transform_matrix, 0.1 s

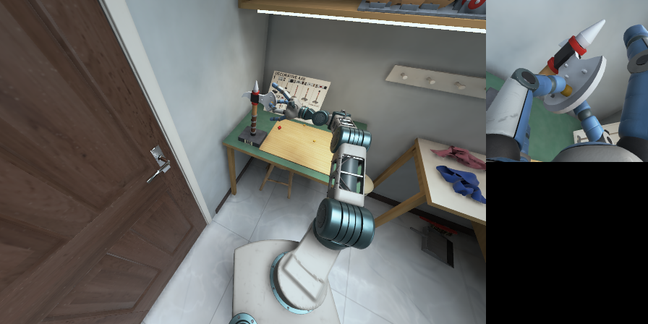R 824 -2 303, 63 77 -9, 77 -63 0, 15, tips 0 -16 156, 97 0 156, 0 18 157, -97 0 156. Base. Camera 17 163 773, 64 0 -77, 0 -100 0
matrix: 0.052 0.773 0.632 0.824 0.069 -0.635 0.770 -0.002 0.996 0.003 -0.087 0.303; gripper: 0.015; thumb: 0.000 -0.016 0.156; index: 0.097 0.000 0.156; middle: 0.000 0.018 0.157; ring: -0.097 0.000 0.156
base: 0.000 0.000 0.000

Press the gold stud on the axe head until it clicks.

matrix: 0.053 0.771 0.635 0.824 0.069 -0.637 0.768 -0.004 0.996 0.003 -0.087 0.303; gripper: 0.000; thumb: 0.000 0.007 0.143; middle: 0.000 -0.019 0.129; ring: -0.098 0.000 0.156
